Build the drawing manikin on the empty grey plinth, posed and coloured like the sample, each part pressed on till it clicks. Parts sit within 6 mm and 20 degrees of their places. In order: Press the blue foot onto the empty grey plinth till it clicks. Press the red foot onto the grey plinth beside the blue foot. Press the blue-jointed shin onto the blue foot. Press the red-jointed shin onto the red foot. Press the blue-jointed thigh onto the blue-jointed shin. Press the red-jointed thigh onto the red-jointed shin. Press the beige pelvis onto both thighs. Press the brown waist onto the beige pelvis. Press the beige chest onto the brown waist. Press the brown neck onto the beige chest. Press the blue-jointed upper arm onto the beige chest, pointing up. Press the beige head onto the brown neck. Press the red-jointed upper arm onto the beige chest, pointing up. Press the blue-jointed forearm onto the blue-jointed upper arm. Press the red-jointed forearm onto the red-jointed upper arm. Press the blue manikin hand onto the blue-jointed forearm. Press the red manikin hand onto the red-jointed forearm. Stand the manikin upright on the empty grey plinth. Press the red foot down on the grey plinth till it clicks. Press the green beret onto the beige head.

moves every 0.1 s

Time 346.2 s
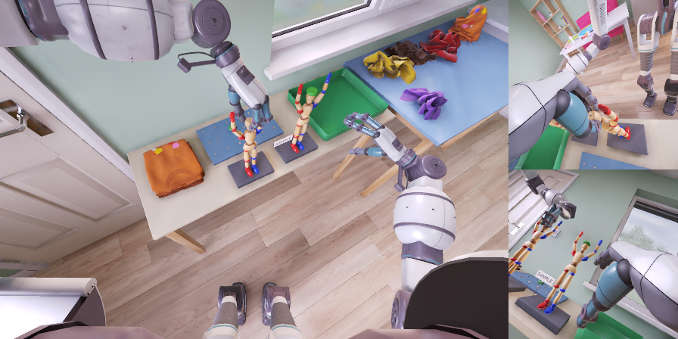C562 R595653363435550557462414533119t521486652i530630654m506630654e601647224 L501618352501600500416501554023t522467653i534426655m509421654e384533323

Li500503500
Lt501489498i499504499m500504499
Lt501481495i499506497m499508497
Lt501483496i499506497
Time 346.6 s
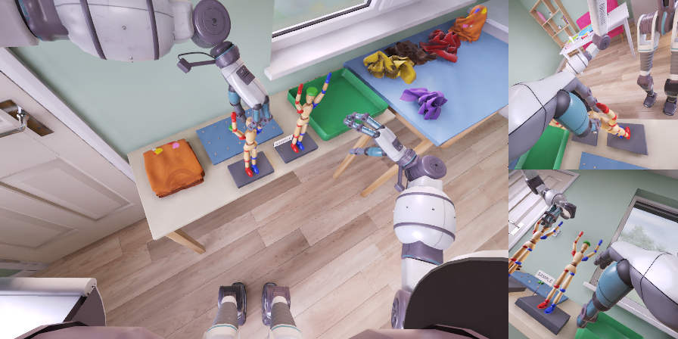C562 R595653363435550557462414533119t521486652i530630654m506630654e601647224 L501618352501600500416501554016t522462652i533430654m509422654e384533323

Lt501483495i499507497m499509496
Lt501480494i498508497m500511495
Lt501479493i498508497m500512495
Lt501478493i498509497m500513495
Lt501477493m499514495
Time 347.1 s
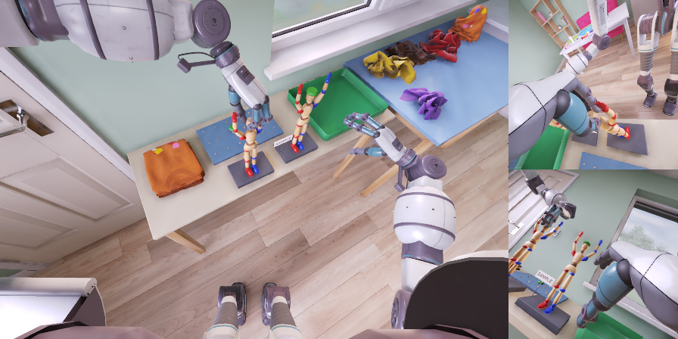C562 R595653363435550557462414533119t521486652i530630654m506630654e601647224 L501618352501600500416501554014t522461652i533431653m509422654e384534323

Lt501476492i498510496
L500501501
L500503501t501475491m500515493
L500504500
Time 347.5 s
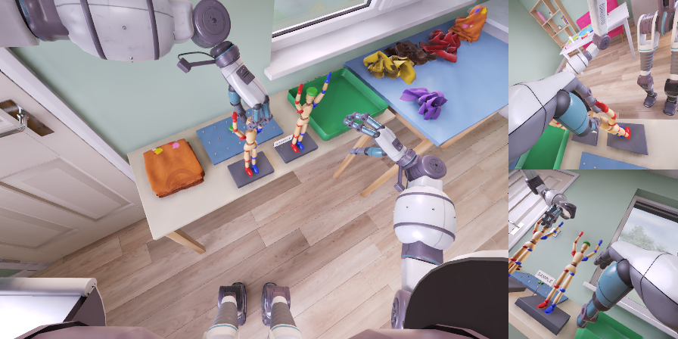C562 R595653363435550557462414533119t521486652i530630654m506630654e601647224 L501619352501600500416501554014t522461652i533432653m508422654e385534323

L500505500t502471489i498511495m500517492
L500506500t503468487i498513495m499519492
L500507500e502499502
L499508500t502468487i497512495
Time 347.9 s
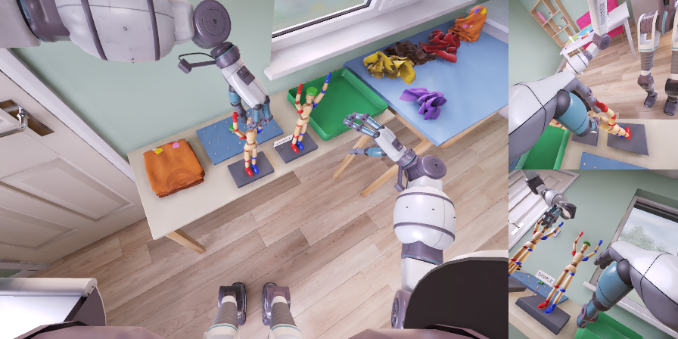C562 R595653363435550557462414533119t521486652i530630654m506630654e601647225 L501619352502600501416501554013t522460652i534433653m509422654e385534323

L499509501m499519491
L499510500
L499512500t504468487i497513494m499518492
L499513500
L499514501
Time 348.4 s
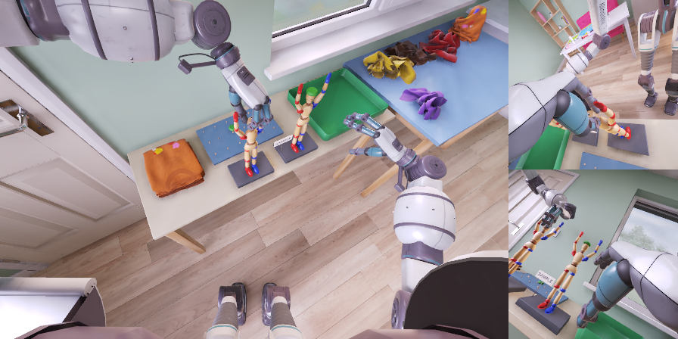C562 R595653363435550557462414533119t521486652i530630654m506630654e601648225 L501619352502600501416501554012t522460652i533433653m508422654e385533324

L499515501
R500501502 L500501502500500500500
L499501501
hold
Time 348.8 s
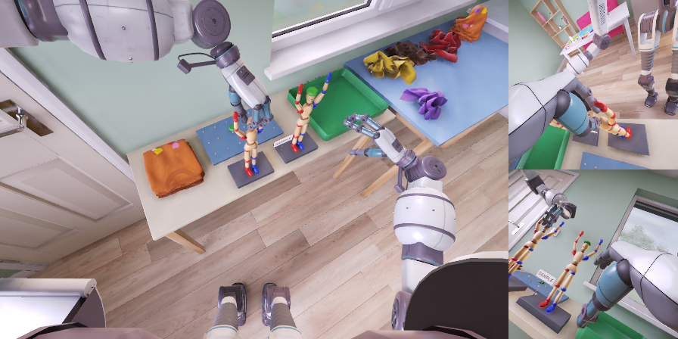C562 R595653362435550557462414534119t521486652i530630654m506630654e601647224 L501618352502600501416501554013t522460652i533433653m508422654e384533323

hold
hold
hold
hold
hold
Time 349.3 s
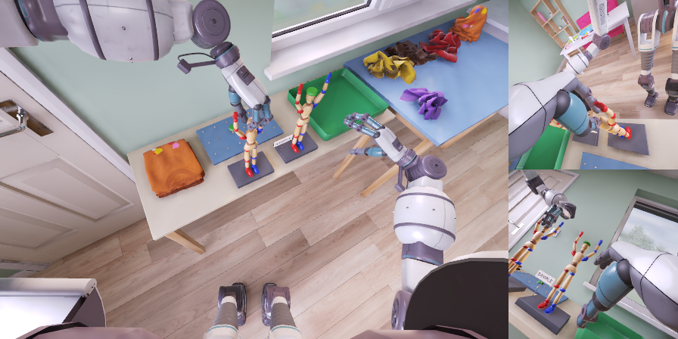C562 R595653363435550557462414533119t521486652i530630654m506630654e601647224 L501618352502600501416501554013t522460652i533433653m508422654e384533323

R500501500 L498503500499500501500
L496503498
L495503497
L494503497
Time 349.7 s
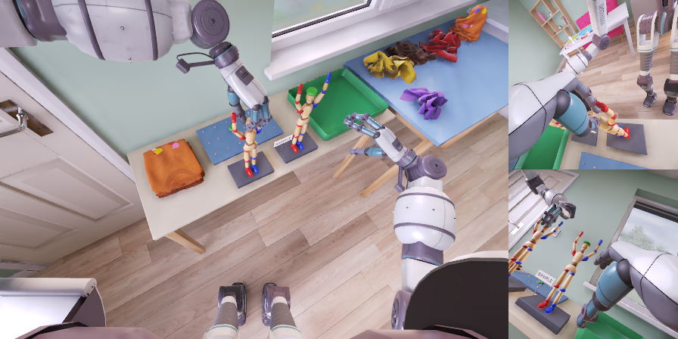C562 R595653363435550557462414533119t521486652i530630654m506630654e601647224 L500618351501600500416501555013t522460652i533433653m508422654e384533322

L494503497
hold
hold
hold
hold
